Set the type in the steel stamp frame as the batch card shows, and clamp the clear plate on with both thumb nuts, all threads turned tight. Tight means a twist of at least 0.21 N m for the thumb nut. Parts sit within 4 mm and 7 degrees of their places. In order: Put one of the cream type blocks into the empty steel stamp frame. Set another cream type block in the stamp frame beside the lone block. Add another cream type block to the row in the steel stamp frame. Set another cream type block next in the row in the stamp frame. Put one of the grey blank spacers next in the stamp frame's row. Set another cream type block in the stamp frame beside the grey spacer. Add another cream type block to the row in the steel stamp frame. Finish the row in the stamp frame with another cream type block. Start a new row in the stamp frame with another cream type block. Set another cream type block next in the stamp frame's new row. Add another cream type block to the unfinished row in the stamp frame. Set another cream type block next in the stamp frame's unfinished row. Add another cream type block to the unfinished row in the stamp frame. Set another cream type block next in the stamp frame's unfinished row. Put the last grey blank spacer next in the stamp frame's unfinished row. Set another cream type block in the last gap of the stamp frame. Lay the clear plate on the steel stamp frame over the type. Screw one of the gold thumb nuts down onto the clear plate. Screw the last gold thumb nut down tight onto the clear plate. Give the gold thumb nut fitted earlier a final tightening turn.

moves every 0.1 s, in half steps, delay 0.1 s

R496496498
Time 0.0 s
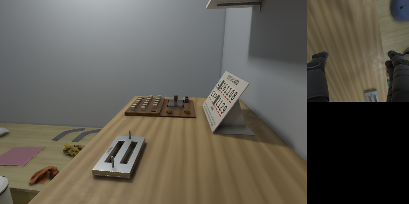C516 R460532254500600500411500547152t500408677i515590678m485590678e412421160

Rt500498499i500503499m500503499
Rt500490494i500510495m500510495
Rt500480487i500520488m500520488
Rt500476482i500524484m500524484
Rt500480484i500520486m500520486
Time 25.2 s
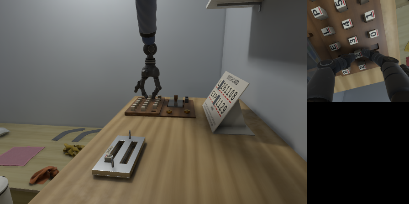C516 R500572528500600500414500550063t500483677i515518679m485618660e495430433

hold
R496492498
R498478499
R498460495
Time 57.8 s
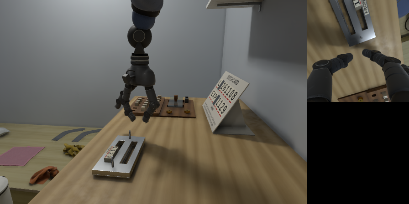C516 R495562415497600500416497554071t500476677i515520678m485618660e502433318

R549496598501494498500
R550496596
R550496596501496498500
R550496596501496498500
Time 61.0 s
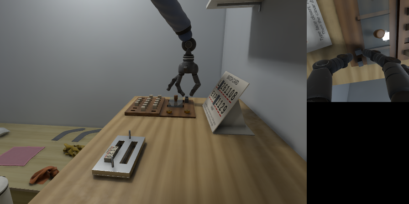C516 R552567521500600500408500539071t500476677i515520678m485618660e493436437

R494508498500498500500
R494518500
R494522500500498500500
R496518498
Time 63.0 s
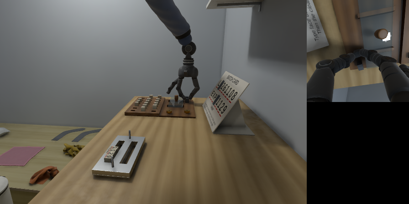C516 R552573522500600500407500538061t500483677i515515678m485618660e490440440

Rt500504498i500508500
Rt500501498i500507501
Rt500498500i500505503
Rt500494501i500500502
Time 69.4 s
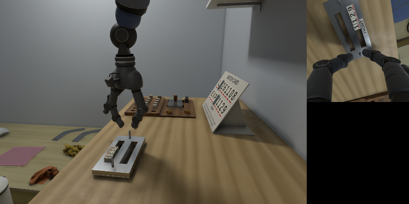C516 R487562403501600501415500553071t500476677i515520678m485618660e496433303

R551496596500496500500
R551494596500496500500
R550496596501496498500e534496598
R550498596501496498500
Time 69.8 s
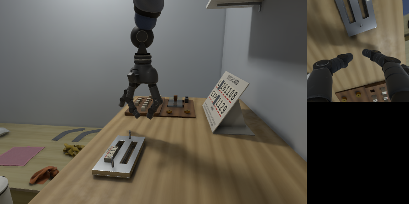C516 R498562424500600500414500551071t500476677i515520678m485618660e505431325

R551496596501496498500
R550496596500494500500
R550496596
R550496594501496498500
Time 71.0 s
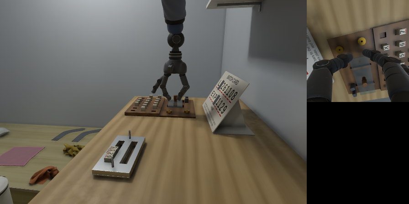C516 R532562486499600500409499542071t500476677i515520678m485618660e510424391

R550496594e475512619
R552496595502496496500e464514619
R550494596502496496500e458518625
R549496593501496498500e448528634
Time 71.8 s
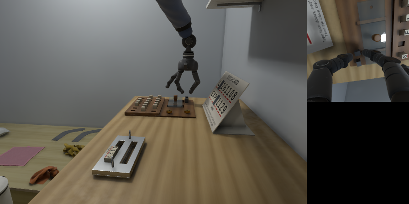C516 R552564522499600500407499536071t500476677i515520678m485618660e493434437

R503518499e479540526
hold
hold
hold
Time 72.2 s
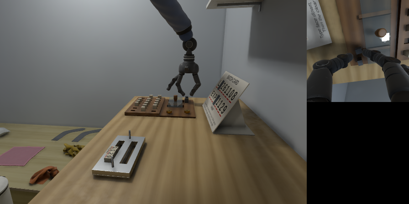C516 R553567522500600500407500536071t500476677i515520678m485618660e492436439

hold
hold
R495496496
R496494494
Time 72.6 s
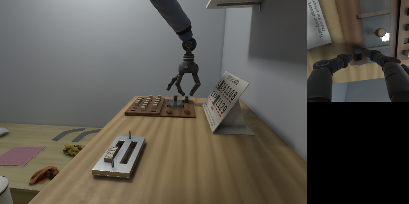C516 R553567522500600500407500536071t500476677i515520678m485618660e492436439

R496494494
hold
hold
hold
R495500496
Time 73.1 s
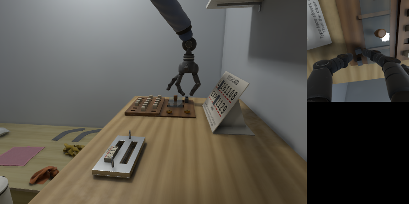C516 R553567522500600500407500536071t500476677i515520678m485618660e492436438

R493506495500502500500
R493508495500504500500
R495508496
R495508496
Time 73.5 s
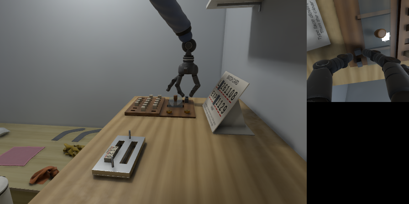C516 R552569522500600500407500538071t500476677i515520678m485618660e492438438

R495506496
R497504497
R500500496
R503498497
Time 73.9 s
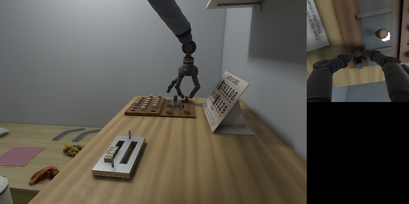C516 R552571522499600500407500538071t500476677i515520678m485618660e491439439

R506496496
R508496497
R506494496
R502494496
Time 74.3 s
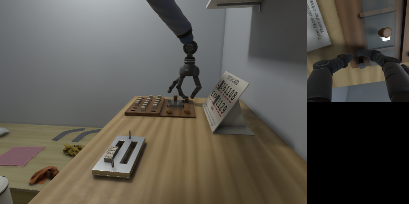C516 R554571522499600500407499538071t500476677i515520678m485618660e490440441

hold
hold
hold
R499496497
R502498496
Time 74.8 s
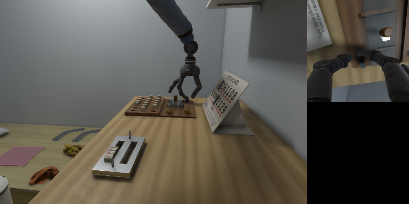C516 R555571522500600500407500538071t500476677i515520678m485618660e490440441

R504498495
R506496496
R508496497
R508498497
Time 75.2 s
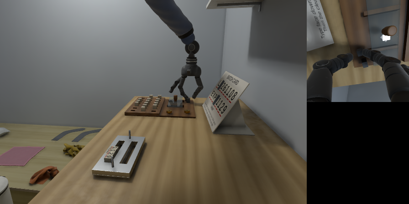C516 R557571522499600500407499538071t500476677i515520678m485618660e488442443

R509496495
R507496494
Ri500501500
hold
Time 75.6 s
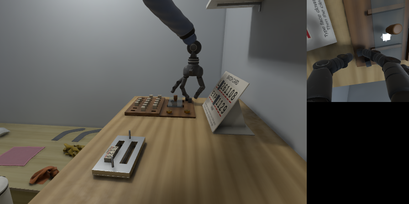C516 R559571522499600500407499538071t500476677i515520678m485618660e487444445

hold
R489496495499502497500
R481498499
R484502498i500499500
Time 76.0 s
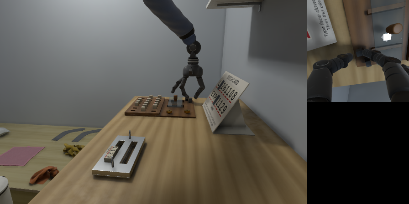C516 R558572522500600500408501538071t500476677i515521678m485618660e487443444

R491506496
R493506495
R495506496
hold
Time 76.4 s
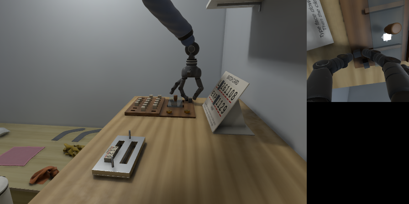C516 R557574522500600499408501538071t500476677i515520678m485618660e487444445

hold
hold
Rt500506500i500496500
hold
hold
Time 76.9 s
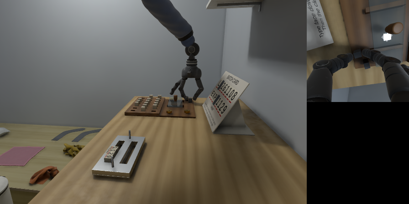C516 R557574522500600499408501538068t500478677i515519678m485618660e487445445

hold
Rt500504499i500497500
Rt500505499i500496500
Rt500506498i500495499
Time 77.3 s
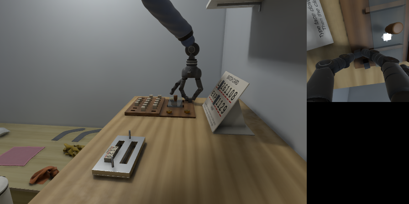C516 R557574522500600499408501538064t500481677i515518679m485618660e487445445

Ri500494498
Rt500505497i500493497
Rt500504497i500492496
hold
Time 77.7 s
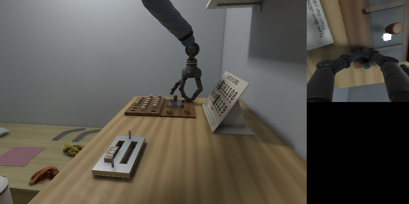C516 R557574522500600499408501538063t500483676i515518679m485618660e487445445

hold
hold
hold
R494494493
hold
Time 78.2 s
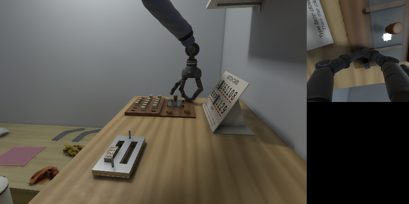C516 R557574522500600499408501538063t500482676i515517678m485618660e487444445

R494494493
hold
hold
hold
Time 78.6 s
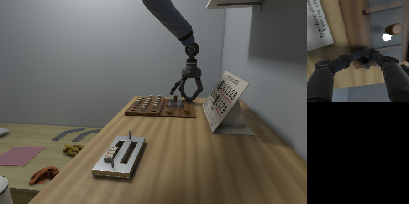C516 R557574522500600499408501538063t500482676i515517678m485618660e487444444

R493478495
R494456493
R487436480500502500500
R477430461
R464448436
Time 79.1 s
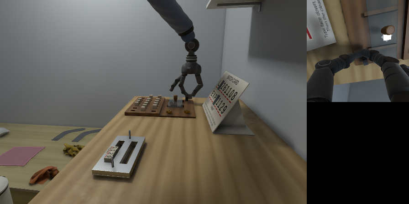C516 R556565520501600500408501539063t500482676i515517678m485618660e495434434

R452474416501504503500
R444492404e549482390
R440496402498504504500e538486395
R438498402498504504500e530494400
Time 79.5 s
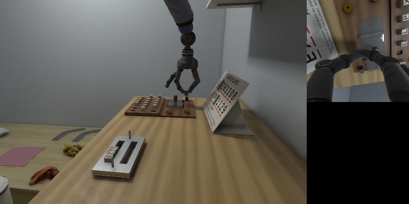C516 R546560503501600500409501541063t500482676i515517678m485618660e506427408

R440498398498506504500e526500398
R440494398
R439500395498504504500
R440496398500504504500
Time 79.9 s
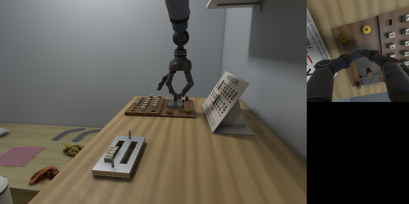C516 R533560482500600500410500544063t500482676i515517678m485618660e511426383

R440498398500506504500
R440498398
R440498398498504504500
R440496402498504504500
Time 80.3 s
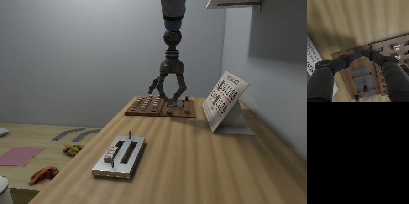C516 R521560461499600500411499547063t500482676i515517678m485618660e511427360

R440496402499504502500
R441498401499504502500e487506409
R440498398498504504500e481510404
R442496399498504504500e479514403
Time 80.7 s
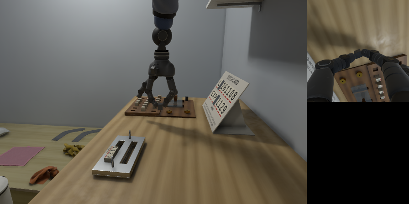C516 R509560441498600500413498549063t500482676i515517678m485618660e508429339

R441496401499506502500e476508404
R441498401e473502407
R441498401499504502500e469502407
R440498402498504504500e466500404
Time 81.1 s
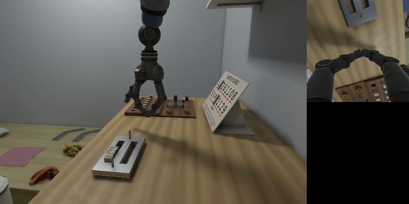C516 R497560420498600500415498552063t500482676i515517678m485618660e502430318

R441498401498504504500e460502406
R441498401499504502500e455500404
R441498401499504502500e451494402
R445502411499504502500e454492417
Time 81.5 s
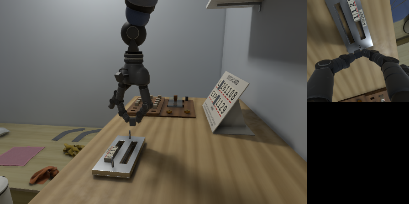C516 R484560399496600500416497555063t500482676i515517678m485618660e493429298

R454508423499504502500e458494429
R468520450e475498460
R486530477e493506486
R497522497e504504502
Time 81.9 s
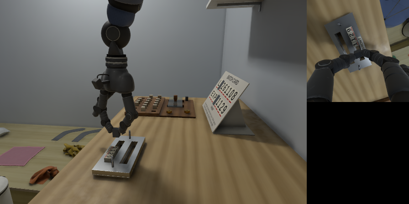C516 R476563385496600500418496556063t500482676i515517678m485618660e487429288

R499508502e503502503
hold
hold
hold
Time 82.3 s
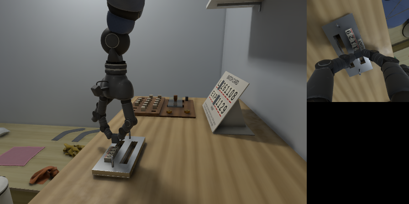C516 R476566385495600500418496556063t500482676i515517678m485618660e487429289

hold
R499498502
R502500505
R501500507
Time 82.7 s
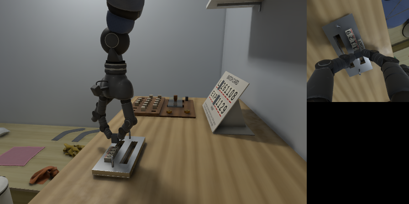C516 R476566385495600500418496556063t500482676i515517678m485618660e487429289

hold
hold
hold
R498498499
R498504499499500502500
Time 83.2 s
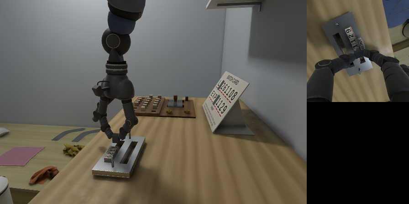C516 R477566386495600500418496556063t500482676i515517678m485618660e488429290

R497508501
R497510501499500502500
R497508501
R497508501
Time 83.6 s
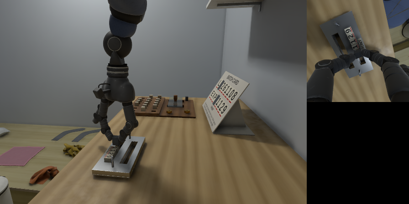C516 R477568386494600499418495557063t500482676i515517678m485618660e489429292

R497508501
R498508499
R499508497
R497508497
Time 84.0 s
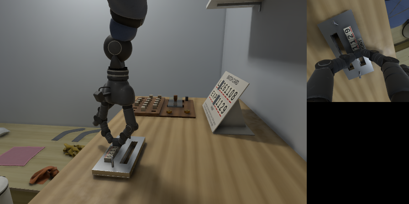C516 R477571385494600499418495556063t500482676i515517678m485618660e490430293

R497508497e497510497
R497508497e497510497
R499508497
R498506499
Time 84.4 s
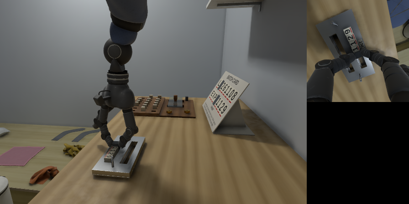C516 R477573385494600499418495556063t500482676i515517678m485618660e490431293

R499502502
hold
R497498501
hold
hold
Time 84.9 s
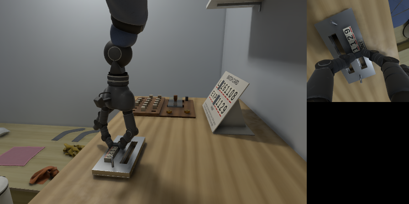C516 R477574385494600499418495556063t500482676i515517678m485618660e490431293

Rt500494500i500503500
Rt500490500i500505500
Rt500490500i500506500
Rt500495500i500504500
Rt500501501i500500501
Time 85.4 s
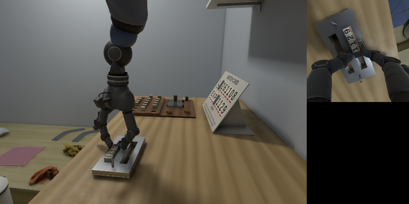C516 R477574385494600500418495556075t500473676i515522678m485618660e490431293

Rt500503501i500498500
Rt500503501
Rt500503501
Rt500504500
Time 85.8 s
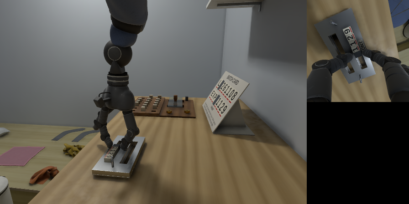C516 R477574385494600500418495556072t500475677i515521678m485618660e490431293

Rt500505500
Rt500504499
Rt500501499
R497494501t500498499
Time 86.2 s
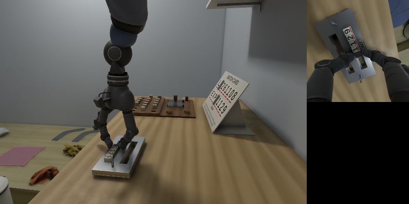C516 R477574385494600499418495556067t500480676i515521678m485618660e490431293

R499472502t500496500
R501450509
R508448540t500498501e511498515
R517458574e533508557
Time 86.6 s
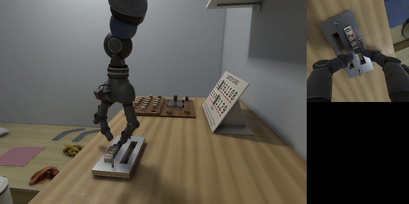C516 R477566388494600500418495556070t500476676i515521678m485618660e490430293

R526476601498498499500e551510588
R528490611499498497500
R527498610
R525498607501498498500
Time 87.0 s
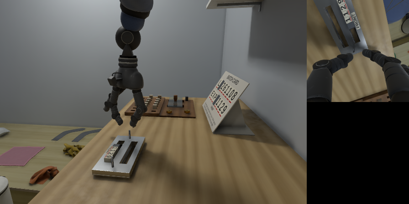C516 R484563410495600499417496556071t500476677i515521678m485618660e501430314

R526496606e536500608
R526496606502498496500e533498606
R526496606502498496500e527496608
R525498603502498496500
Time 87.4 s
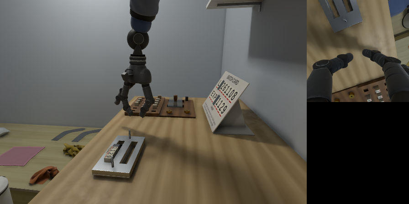C516 R490563433496600499416497554071t500476677i515521678m485618660e508429337

R526496606
R526496606501498498500
R526496606502498496500
R526496606502498496500e506490608
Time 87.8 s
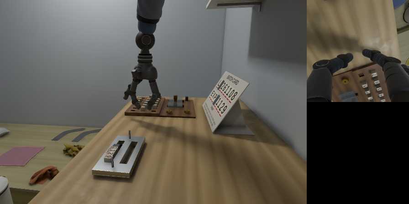C516 R496563456497600500416498553071t500476677i515521678m485618660e511428360

R527496604e501488608
R528494606502498496500e496490606
R527496604e492498605
R525496603502498496500e489500606
